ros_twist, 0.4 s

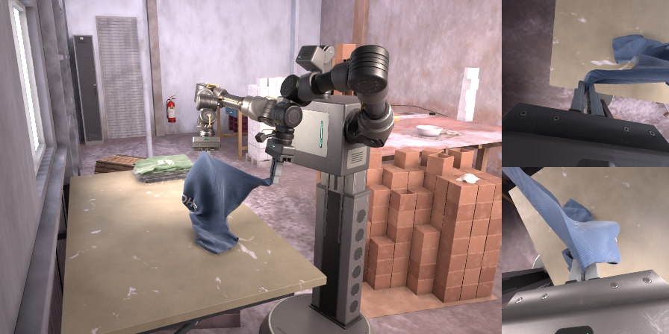R 420 -278 1038, 34 46 -82, 81 -58 1, 3. L 447 160 1092, 16 -8 -98, -30 -95 3, 6. Base. Camera 1244 1032 1467, -60 -75 -27, -78 63 0

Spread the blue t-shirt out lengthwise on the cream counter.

right_twist: {linear: {x: -0.034, y: -0.056, z: 0.044}, angular: {x: 0.00, y: 0.00, z: 0.00}}
right_gripper: {position: 0.000}
left_twist: {linear: {x: 0.008, y: 0.009, z: 0.042}, angular: {x: 0.00, y: 0.00, z: 0.00}}
left_gripper: {position: 0.001}
cmd_vel: {linear: {x: 0.000, y: 0.000}, angular: {z: 0.000}}
